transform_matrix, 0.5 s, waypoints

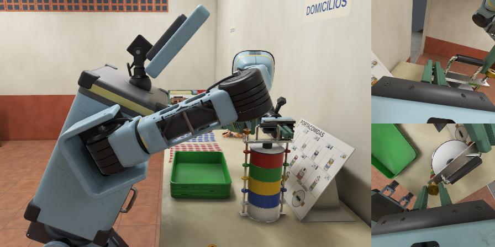R 456 -14 315, -1 0 -100, 87 -50 0, 27. L 595 -16 296, 0 -100 -8, -100 0 0, 7. Base. Camera 189 -928 580, 7 97 -25, 100 -7 0
right matrix: 0.495 0.869 -0.007 0.456 0.869 -0.495 -0.002 -0.014 -0.005 -0.005 -1.000 0.315; gripper: 0.027
left matrix: 0.001 -1.000 -0.002 0.595 -0.084 0.002 -0.996 -0.016 0.996 0.001 -0.084 0.296; gripper: 0.007
base: 0.000 0.000 0.000

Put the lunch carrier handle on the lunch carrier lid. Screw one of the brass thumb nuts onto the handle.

right matrix: 0.495 0.869 -0.007 0.458 0.869 -0.495 -0.002 -0.014 -0.005 -0.005 -1.000 0.310; gripper: 0.017
left matrix: 0.001 -1.000 0.001 0.596 -0.085 -0.001 -0.996 -0.016 0.996 0.001 -0.085 0.296; gripper: 0.004
